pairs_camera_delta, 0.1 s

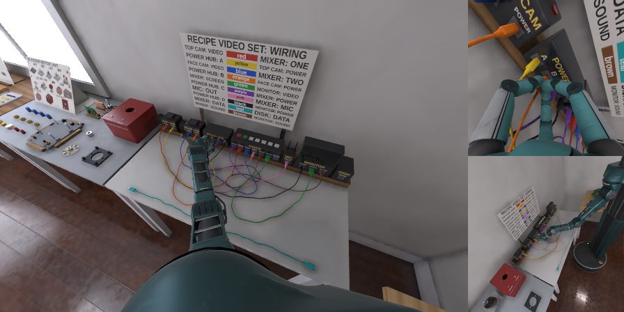R -129 -73 923, 34 -35 87, 88 -19 -43, 1, tips 0 -13 152, 0 0 146, -11 7 152. Base. Head -18 50. Camera 734, 0 -65 -76

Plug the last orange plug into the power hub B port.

position x=+5 y=-6 z=+7 rotation rx=+0.1 ry=+0.0 rz=+0.0 grip=+15 thumb thumb_x=+0 thumb_y=+22 thumb_z=-14 index index_x=-16 index_y=-9 index_z=-13 middle middle_x=+28 middle_y=-17 middle_z=-22
